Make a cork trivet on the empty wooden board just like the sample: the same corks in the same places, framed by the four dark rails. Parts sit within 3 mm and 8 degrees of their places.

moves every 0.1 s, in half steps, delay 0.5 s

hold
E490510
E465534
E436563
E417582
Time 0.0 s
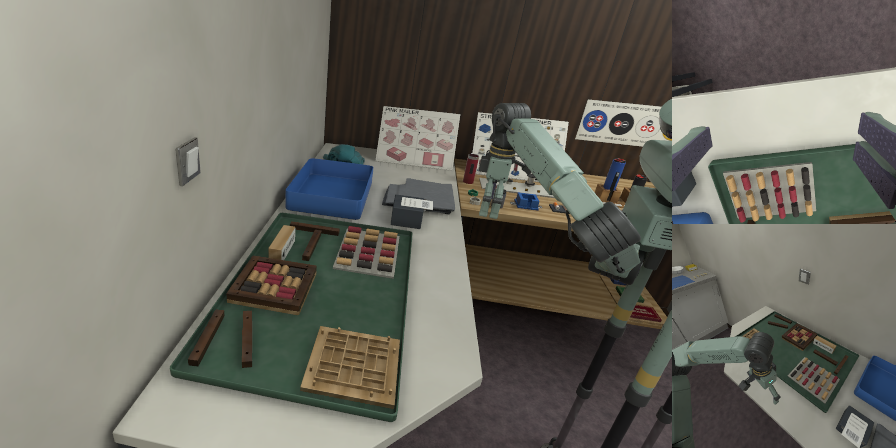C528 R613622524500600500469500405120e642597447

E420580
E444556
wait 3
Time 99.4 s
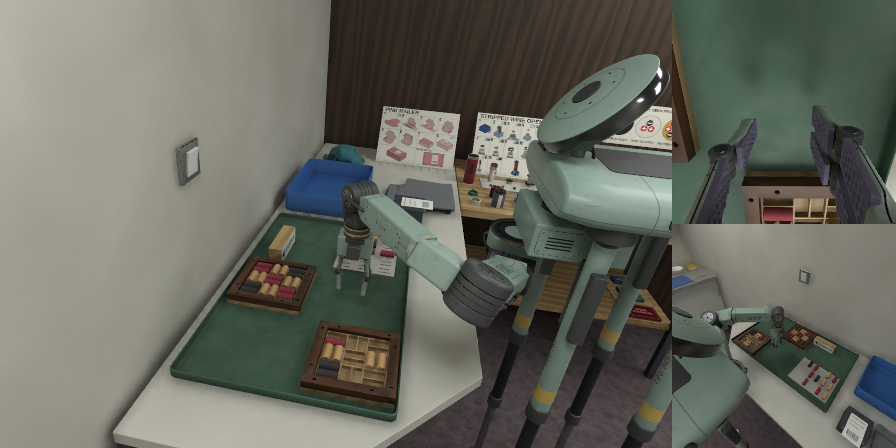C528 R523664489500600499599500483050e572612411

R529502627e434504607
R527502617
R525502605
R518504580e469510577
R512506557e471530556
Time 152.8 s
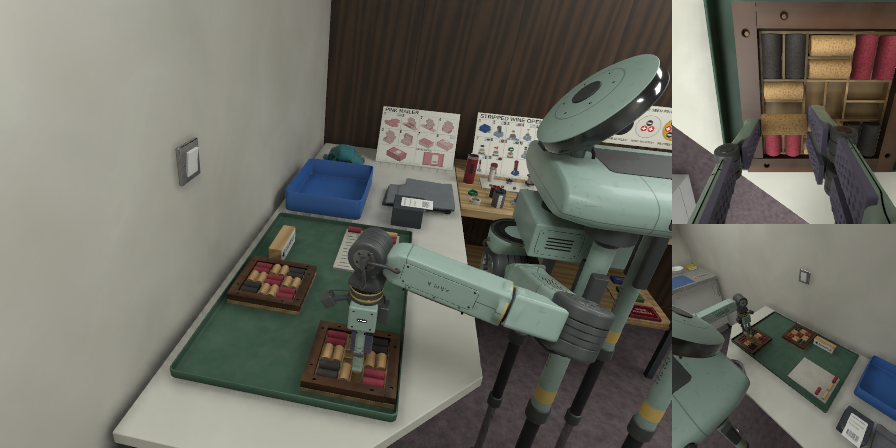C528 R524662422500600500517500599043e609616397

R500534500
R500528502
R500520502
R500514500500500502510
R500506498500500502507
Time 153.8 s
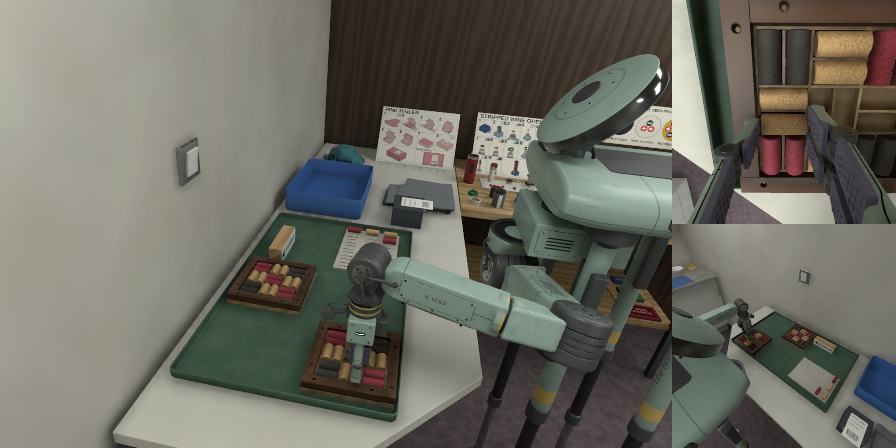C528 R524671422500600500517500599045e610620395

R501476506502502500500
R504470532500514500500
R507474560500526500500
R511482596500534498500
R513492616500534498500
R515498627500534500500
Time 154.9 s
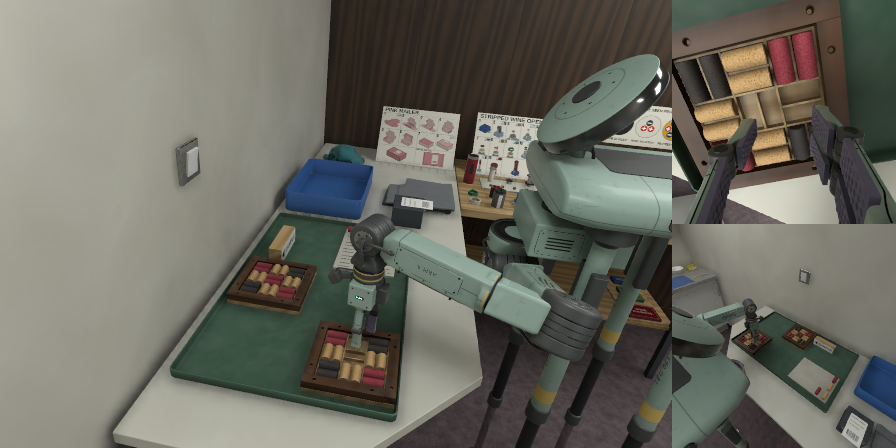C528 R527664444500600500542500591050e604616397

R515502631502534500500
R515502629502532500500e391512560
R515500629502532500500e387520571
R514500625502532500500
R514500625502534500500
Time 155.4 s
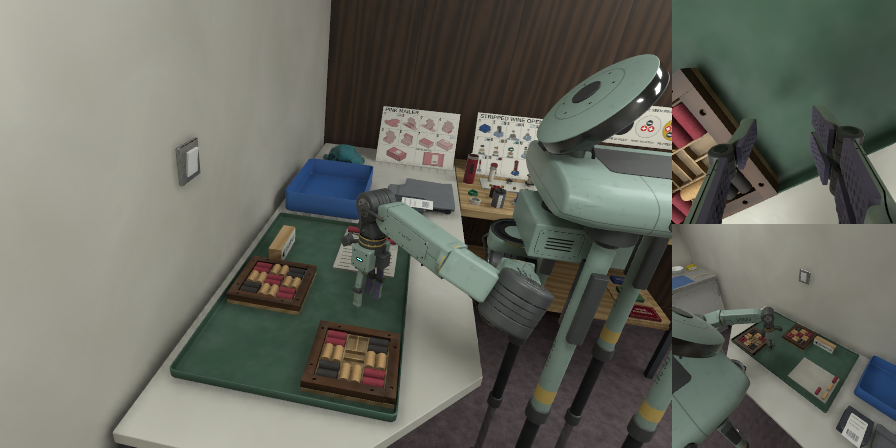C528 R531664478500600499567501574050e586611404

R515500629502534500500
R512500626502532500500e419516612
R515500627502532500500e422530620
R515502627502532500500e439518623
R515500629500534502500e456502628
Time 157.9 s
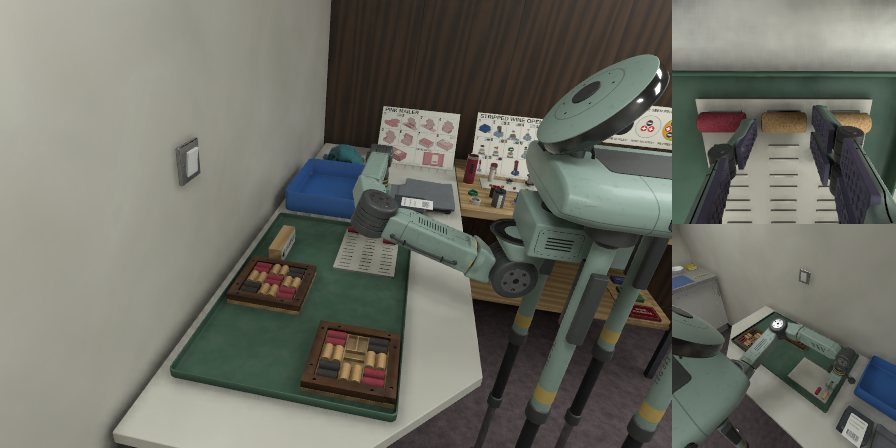C528 R543672584500600500598500482050e532617494

hold
hold
hold
R500484500
R499466496500498500500
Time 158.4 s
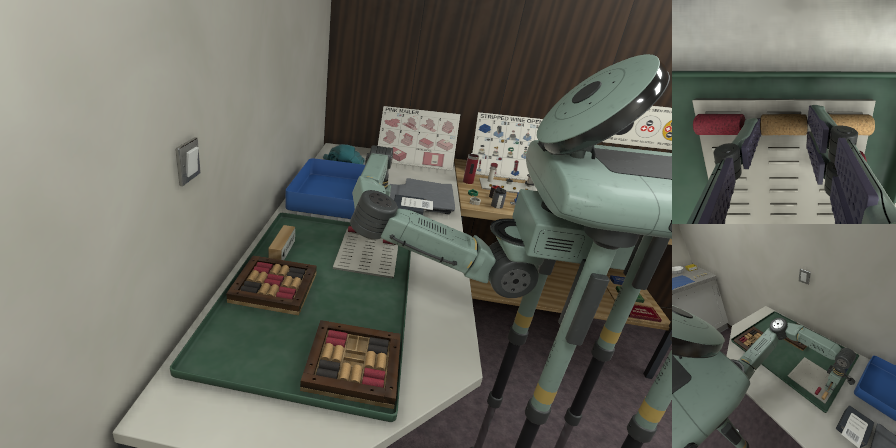C528 R543673584500600500598500482043e532618494

R499450482500484500500
R493448461500470500500
R489458427500464500500
R484478397500466500500
R481490382500466498500
R480498380498464498500
R481500382498464498500
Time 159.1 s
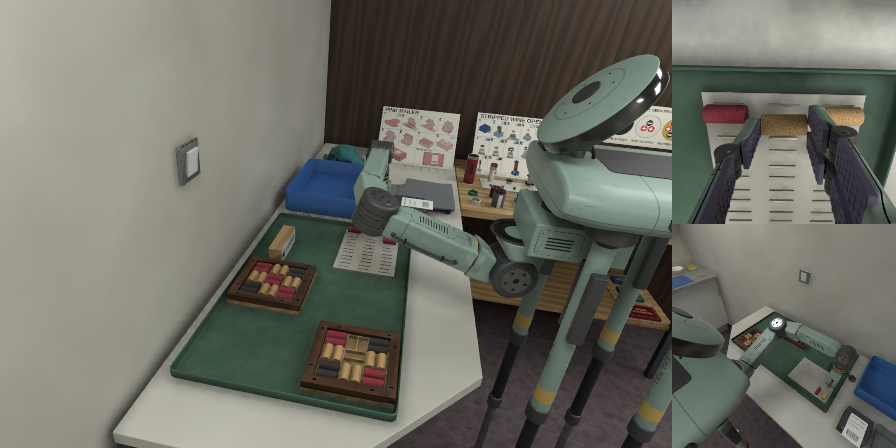C528 R543666582500600500599500487043e533615493

R482500379498464498500e532506383
R482500379498464498500
R480502378498464500500
R480502380498464500500
R480500378498464498500
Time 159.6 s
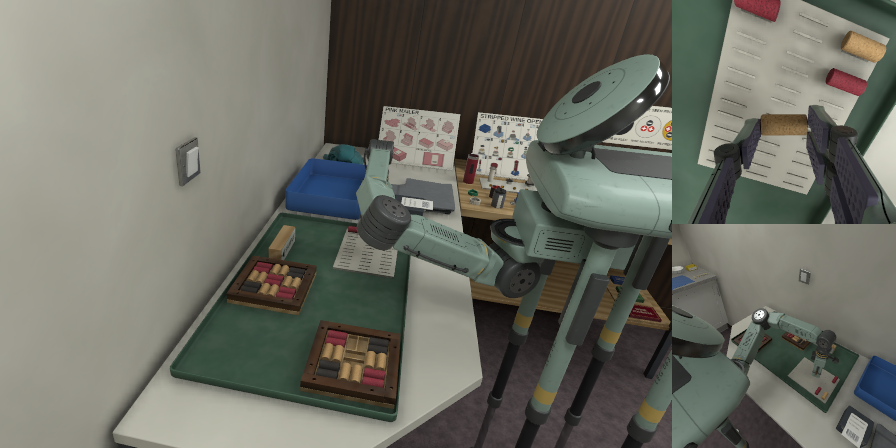C528 R539660556500600501598500520043e536610466

R482500379498464498500
R482500377498464500500
R481500382500464500500
R480502380500464498500
R480502378498464498500
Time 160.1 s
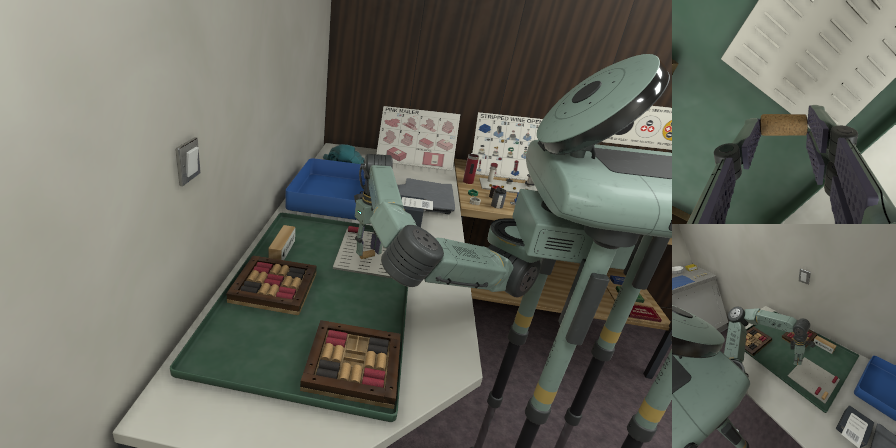C528 R534660523499600501586500551043e548611434

R481500382498466500500
R481500382498464500500
R481500384498464500500e582486469
R482504389498464500500e579480476
R487504403498466500500
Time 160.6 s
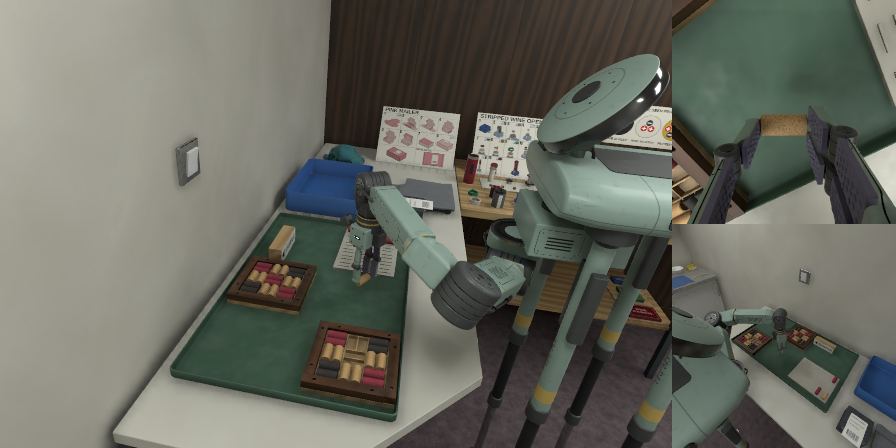C528 R529660490500600501564499577043e570616411

R488508423500470500500
R490510447500474500500
R495508474498484500500
hold
hold
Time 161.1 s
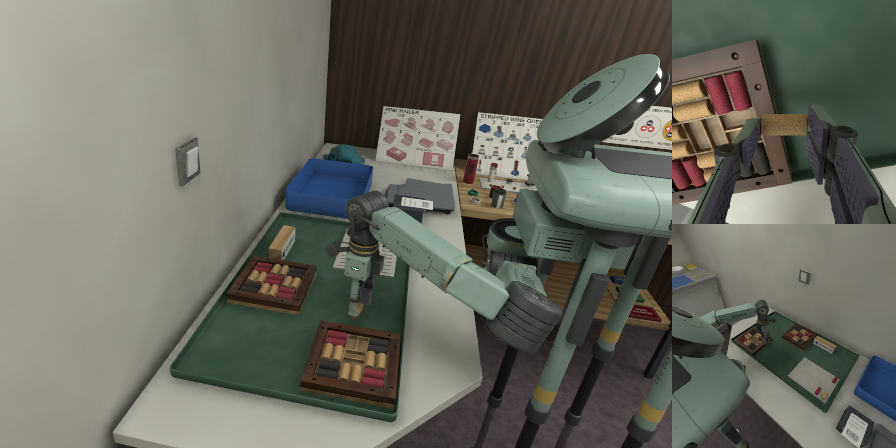C528 R524661459500600501535500594043e591616400

hold
R498516500
R498532500
R500538500
R500530502
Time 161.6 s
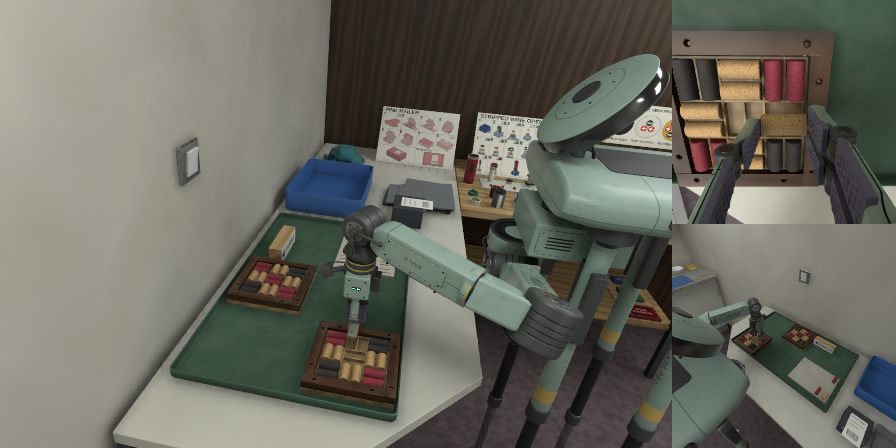C528 R522662447500600500517500599043e597617398

R500522500
R500514500500500500510
R502508500500500500507
R500502500
hold
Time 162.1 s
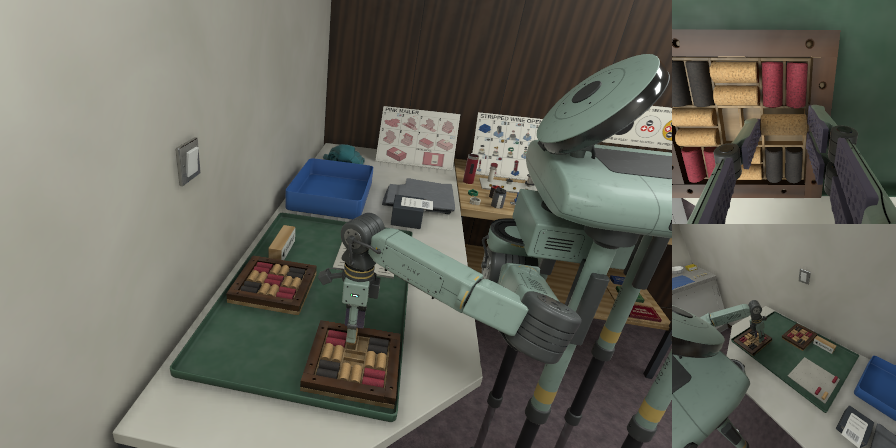C528 R522668447500600500517500599043e597619398

hold
hold
R500488500
R501476506500504500500
R509468529500518500500
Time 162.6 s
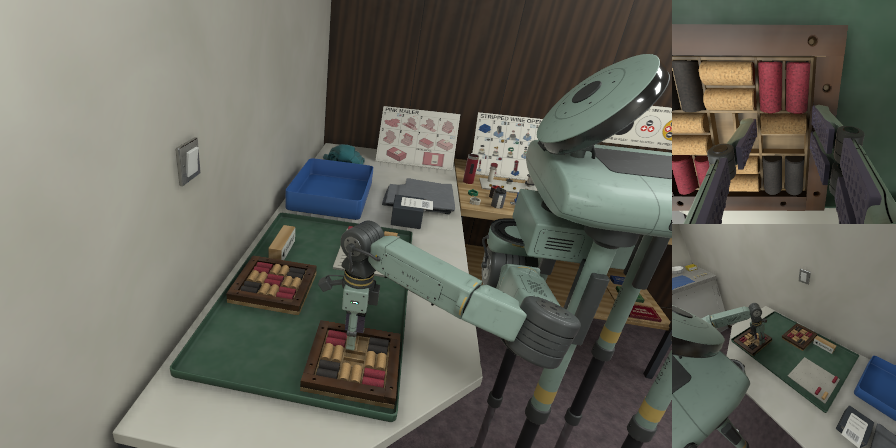C528 R522671447500600500517500599050e597621397

R517468558500532500500
R524480591500538500500
R531492614500538500500
R535498626500538500500
R533500626502538500500
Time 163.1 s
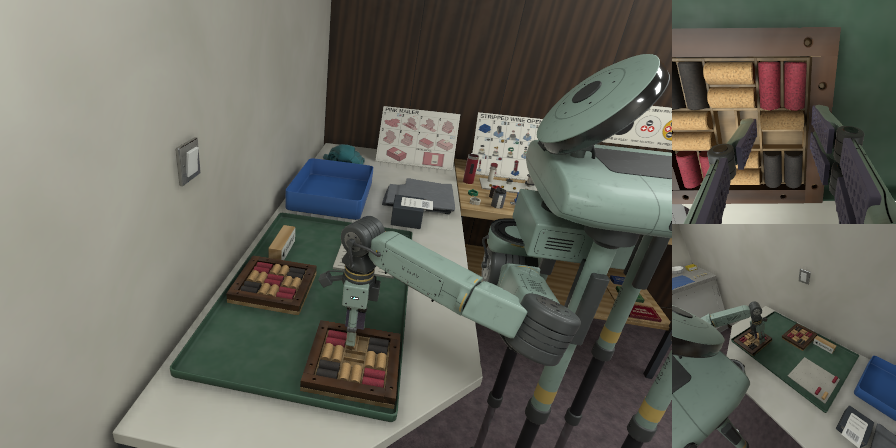C528 R523668448500600500520500598050e597619398

R535500628502540498500
R535500626502540498500
R535500628502540500500
R533500626502538500500
R533500626502538500500
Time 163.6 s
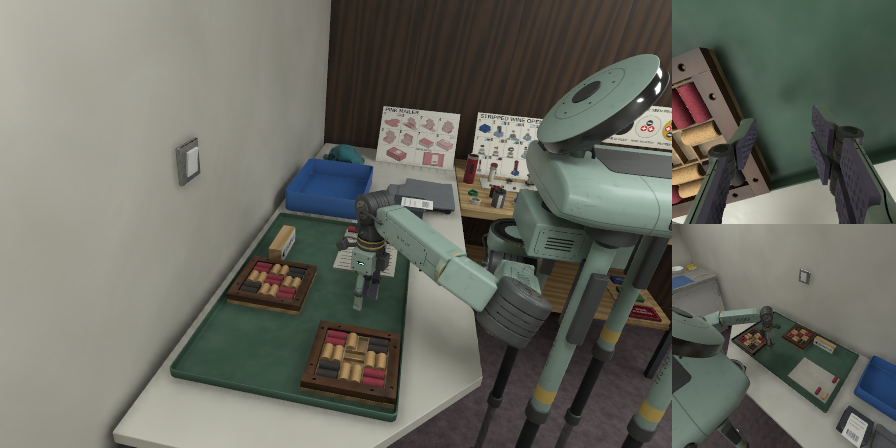C528 R530664476499600499552501585050e585615403

R533500626502538500500e400516601
R535500630502540500500e400526613
R533502628502540500500e422508622
R535500628502540500500e440494629
R534500624502538500500
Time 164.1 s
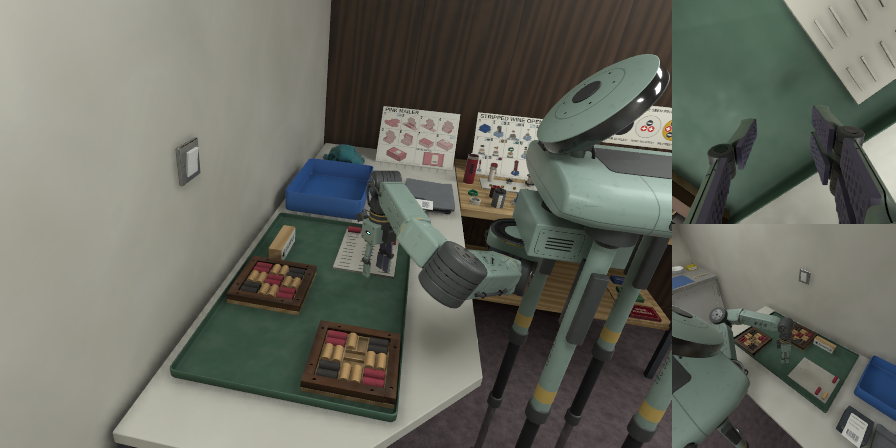C528 R539664510500600499579500561050e562609420

R533500628502538500500
R533500628502540500500
R531502616502540502500
R527504605502538502500
R520506580502532500500
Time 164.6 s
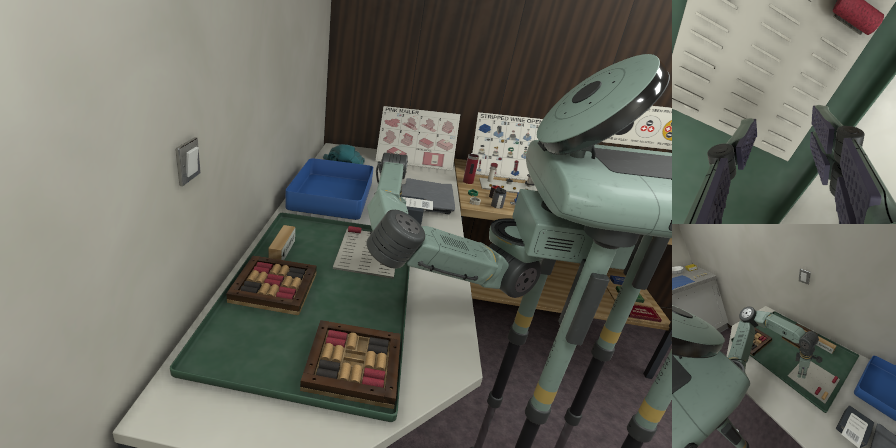C528 R549664544500600499596500528050e540610451

R514506556502528500500
R505504530502518502500
hold
R498500500502500500500
hold
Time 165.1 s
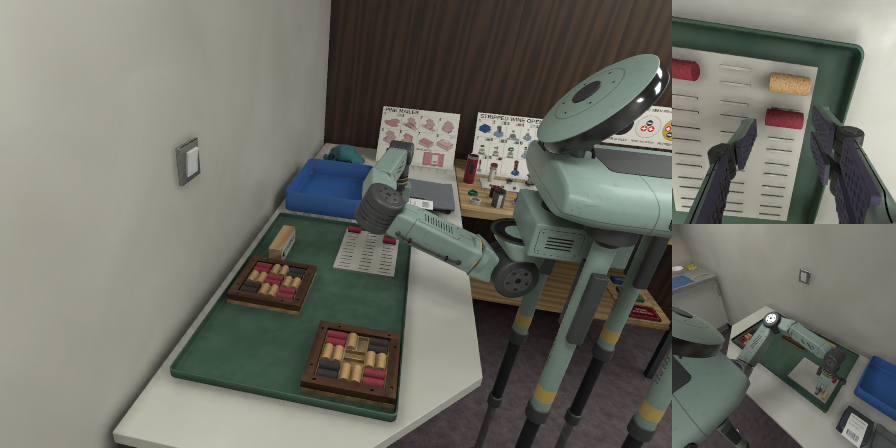C528 R557665575500600499600500492050e534610486

R498502500
R500514502
R501528504
R501534504
R500528500
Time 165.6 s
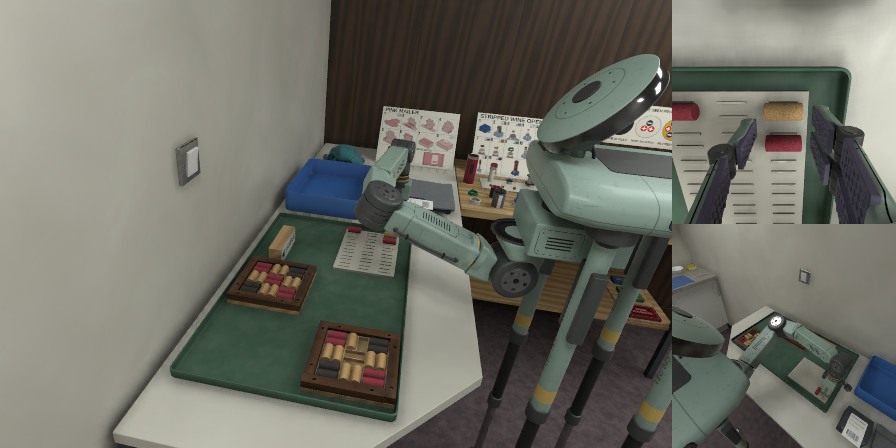C528 R558665580500600500598500482050e534611494

R500518500
R500510500500500500489
hold
R500500500
hold
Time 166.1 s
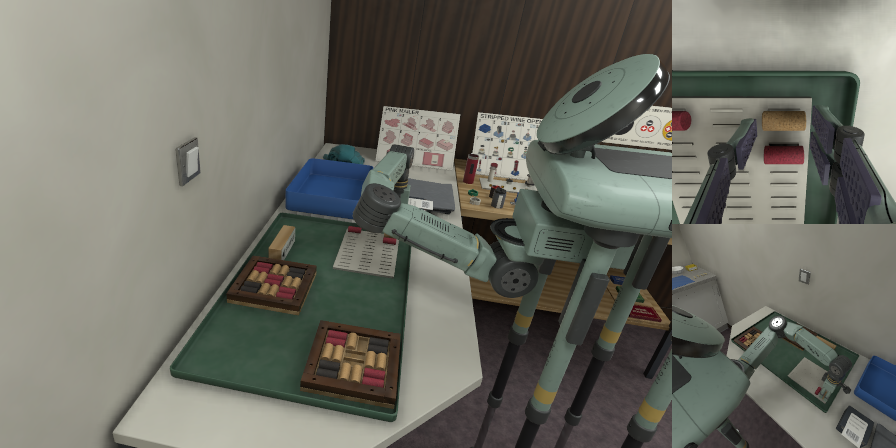C528 R558671581500600500598500482050e533614494

hold
R500484500
R499466496500496500500
R497452482500484500500
R491446461500472500500
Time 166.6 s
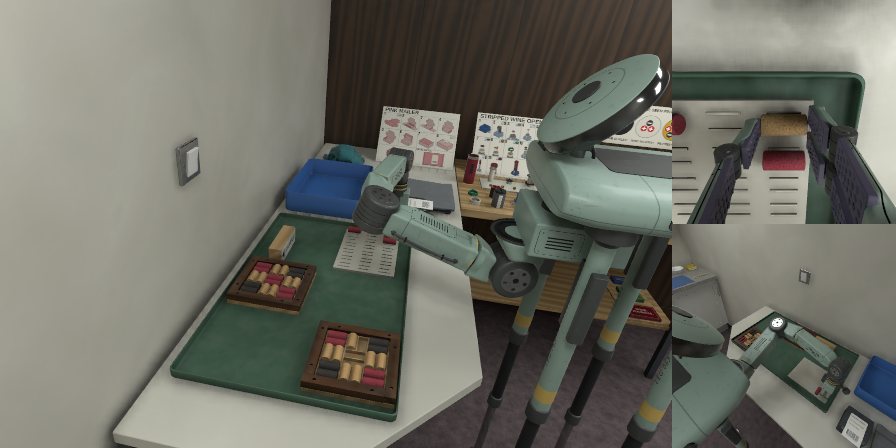C528 R558673581500600500598500482043e533615494

R483458428500466500500
R475476397500464500500
R473490383500464500500e508498377
R472498379498462498500
R475500381498464498500
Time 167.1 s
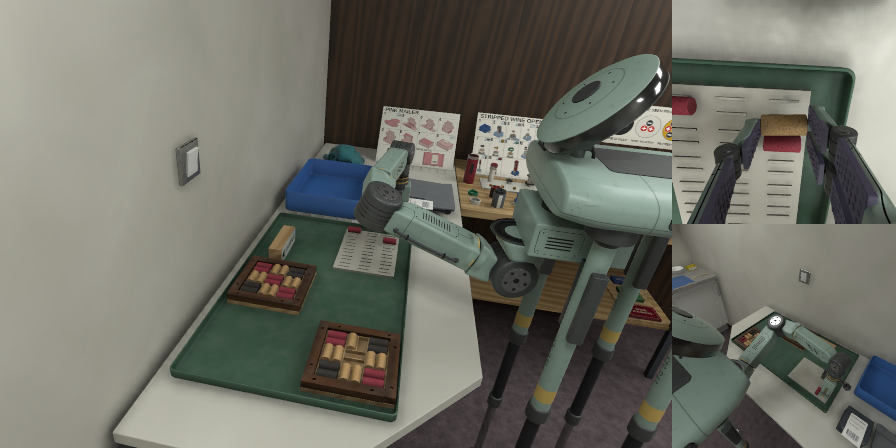C528 R558665578500600500599500489043e534611493

R472502379498464498500
R472500379498464498500
R473500381498464498500
R472500379498464500500
R472502377498464500500
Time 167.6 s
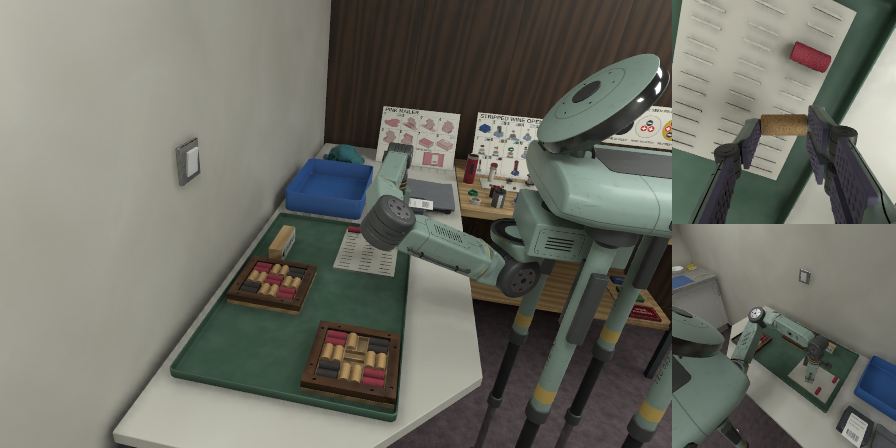C528 R551660550500600501597500523043e536608465

R473502381498464500500
R473500381498464500500
R472500379498462500500
R472500377500462498500
R472500379500464498500e599504442
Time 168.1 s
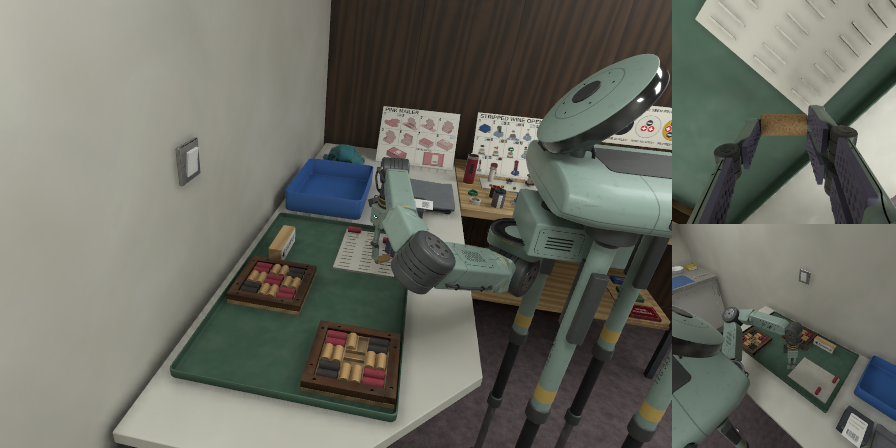C528 R544660518500600501584500554043e550611431

R472500379498464500500e601492453
R473500381498464500500e589498464
R473502383498464500500
R474504391498466500500
R478506402498466500500
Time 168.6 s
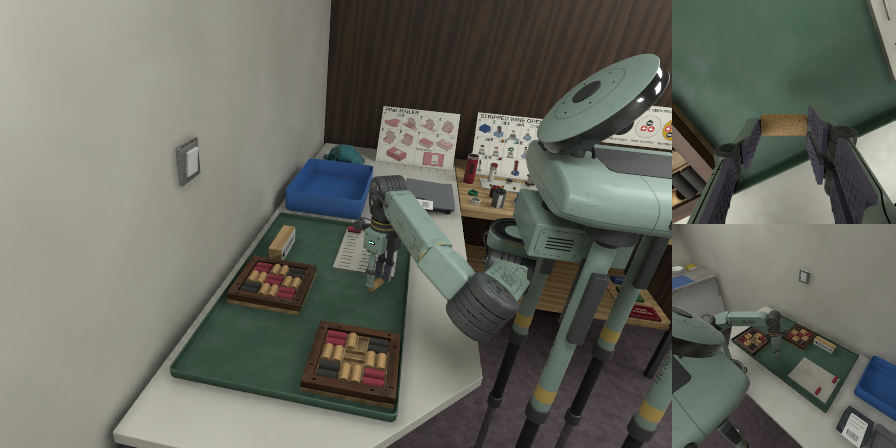C528 R537660486500600501561499579043e574617408

R482510424498468500500
R486510446498474500500
R493508473498486500500
hold
hold
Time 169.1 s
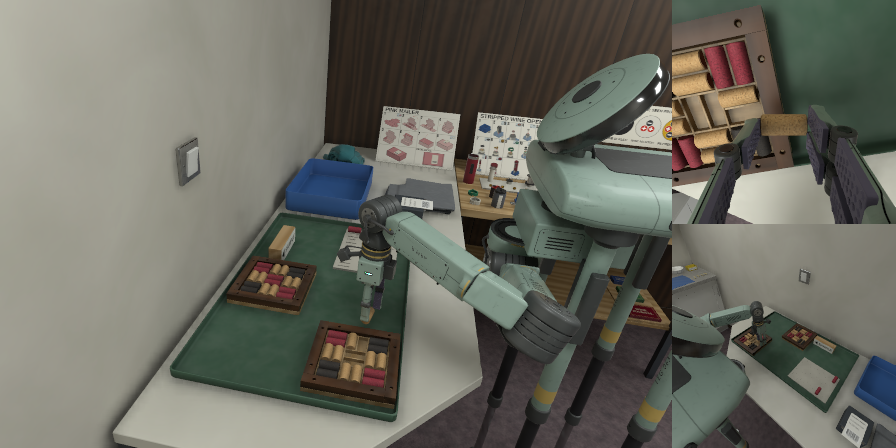C528 R531661455500600501533499594043e596619398

hold
R498516500
R498532500
R500536500
R502532500
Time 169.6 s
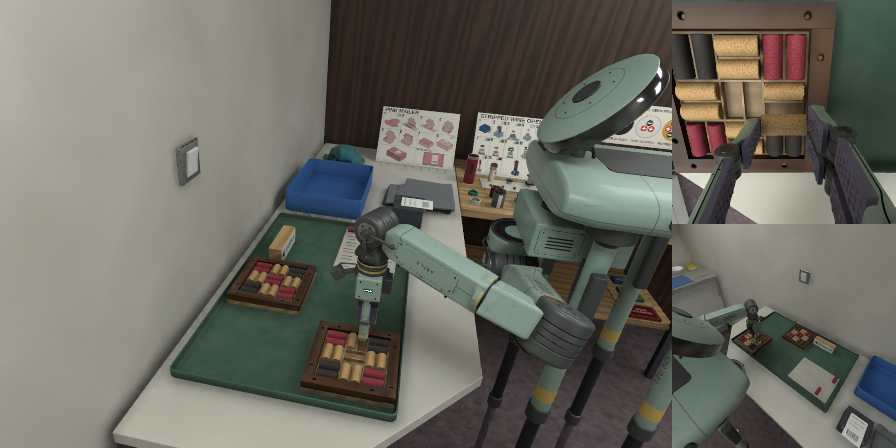C528 R528662446500600500517500598043e602620397

R500524500
R500514502500498500510
R500506500500498500507
hold
R500500500
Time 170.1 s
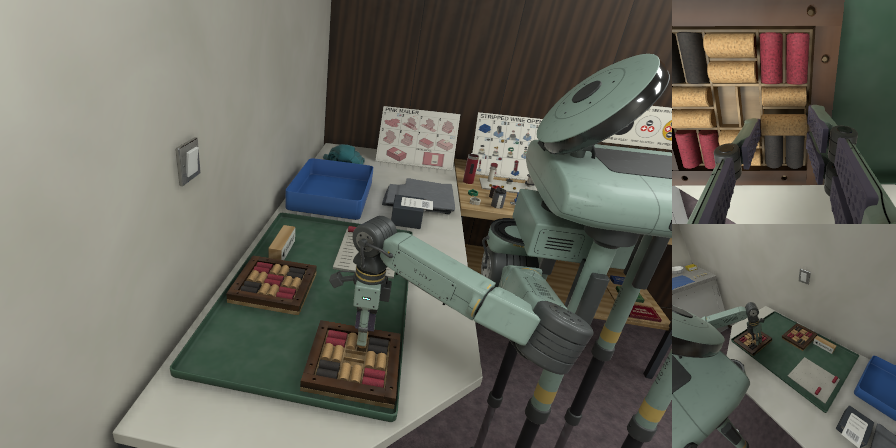C528 R528669446500600500518500598043e602622396

hold
hold
hold
R500488500
R501476504500504500500
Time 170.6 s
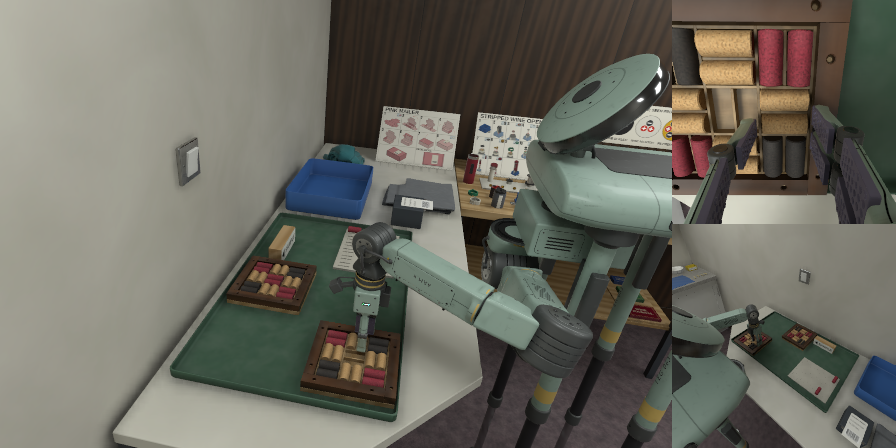C528 R528671446500600500517500599050e602624395

R507468525500518500500
R512470553500530500500
R519480584500538500500
R523490608500540500500
R527496619500540500500
R527500619502538500500
R527502617502538500500
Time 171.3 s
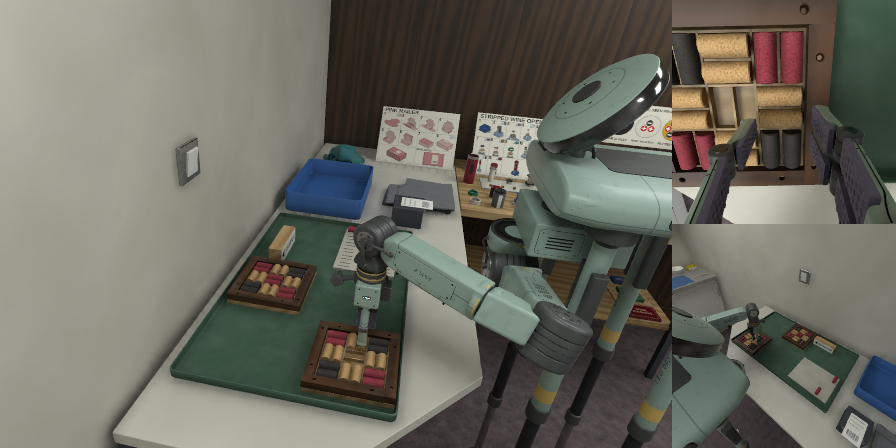C528 R529667448500600500522500597050e601622396

R527502619502540500500
R526500621502540500500
R525500619502538498500
R527500617502538498500
R528500621502540500500e409488592
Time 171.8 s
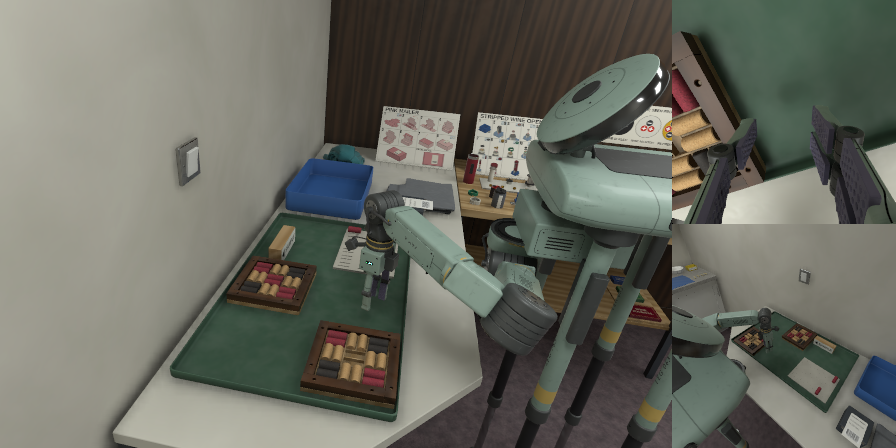C528 R535664476500600500555501583050e585617402

R525500619502540502500
R526500621502540500500
R526500621502540500500e420514618
R527500619502540500500e427528623
R527502617502538500500e443518626
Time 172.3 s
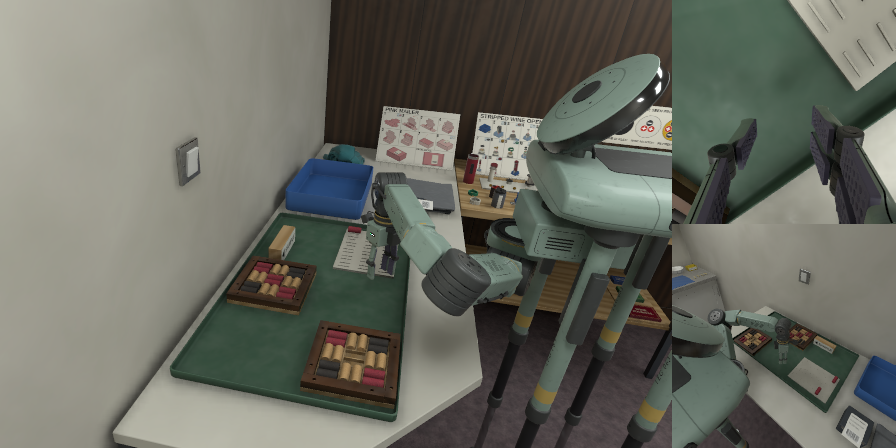C528 R542664507500600500581500558050e561611420

R527500617502538500500
R523500608502540500500
R522504598502540502500
R515506574502534502500
R512506555502528502500
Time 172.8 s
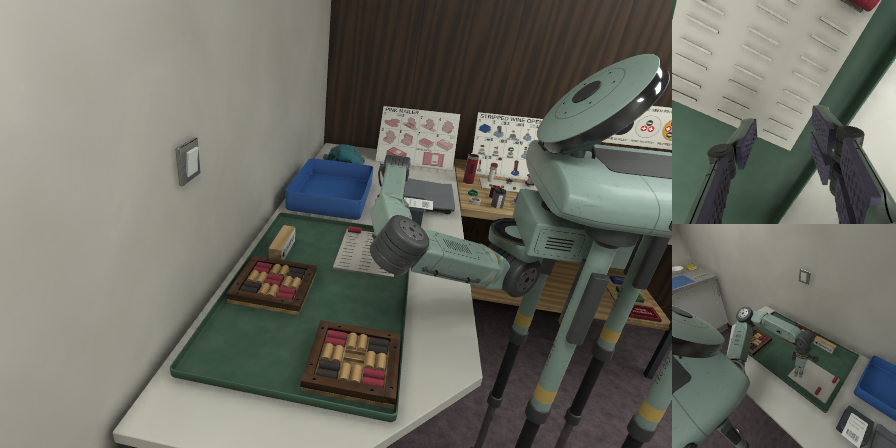C528 R549664540500600500597500524050e539612450

R505504528502516500500
hold
R498500500
hold
R500502500
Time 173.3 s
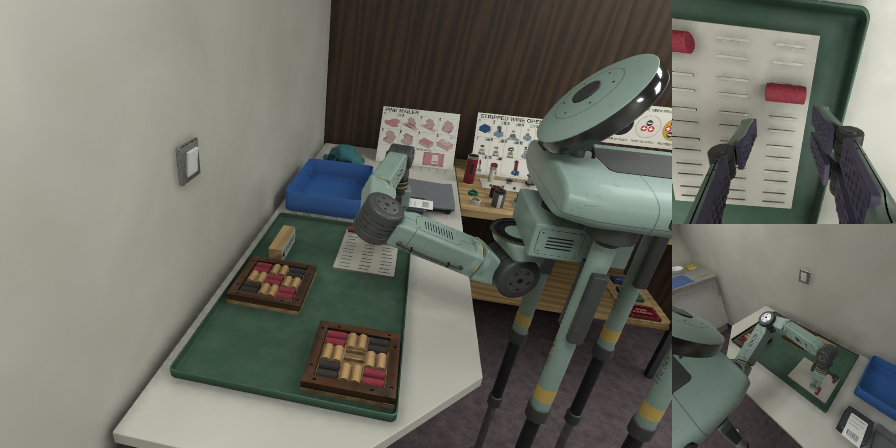C528 R556665566500600500599500489050e533613480

R500514502
R499528504
R500532502
R500528500
R500518500
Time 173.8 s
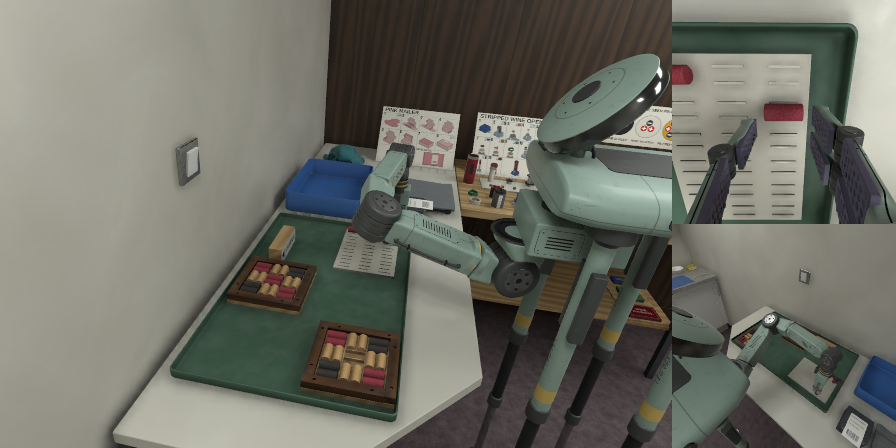C528 R556665570500600500598500482050e532614483

R500510500500500500489
hold
hold
R500498500
hold
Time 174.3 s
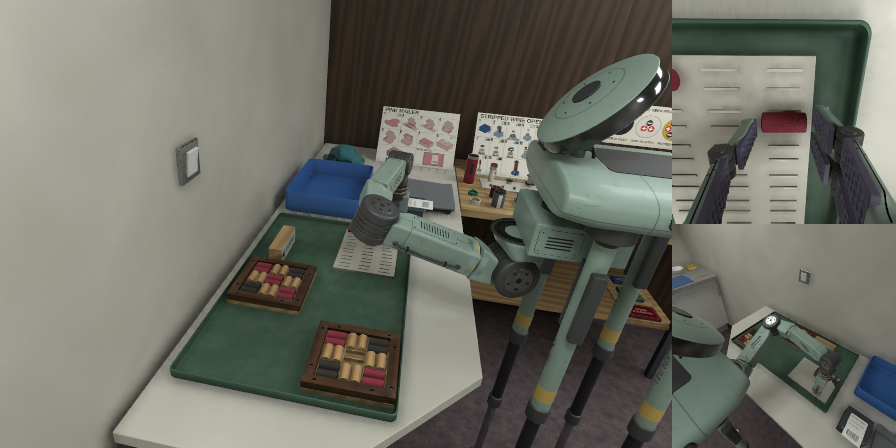C528 R556672570500600500598500482050e532616484

hold
hold
R500484500
R500468498
R495452483
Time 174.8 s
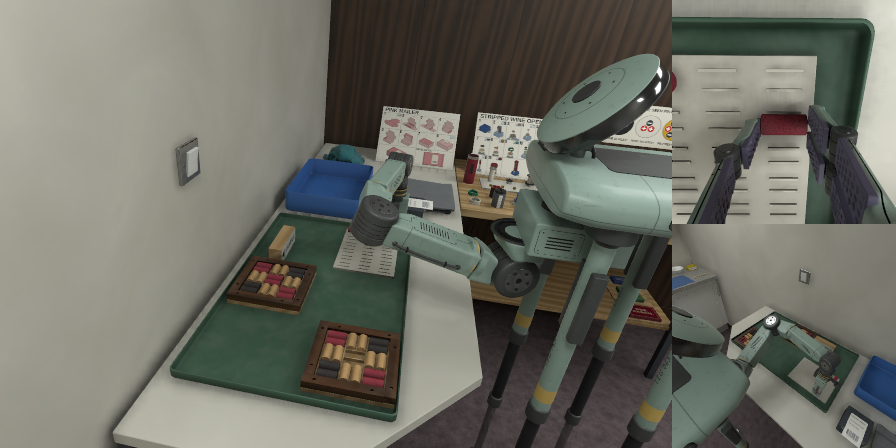C528 R556673570500600500598500482043e531617484

R489446459
R480460424
R475476393
R470492377
R470498377e523530378
R470502375e535532378
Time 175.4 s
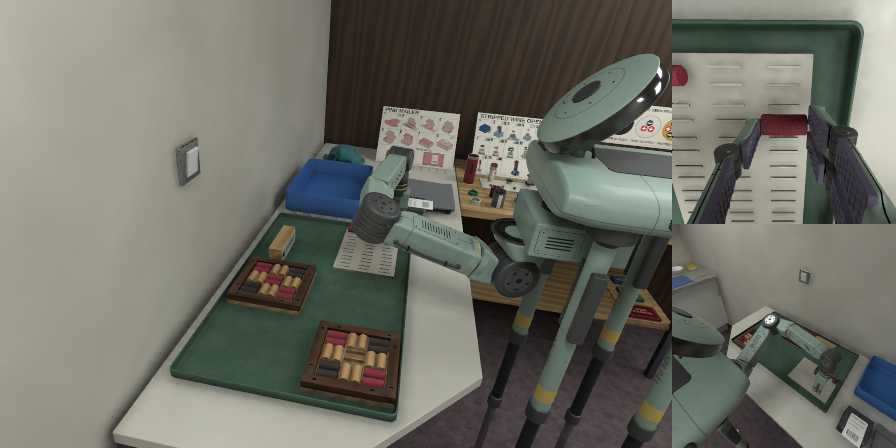C528 R556666569500600501598500482043e532614482

R469502373e559506374
R470500375e570500380
R470500375e583498384
R470502377e589502395
R470500375e600494403
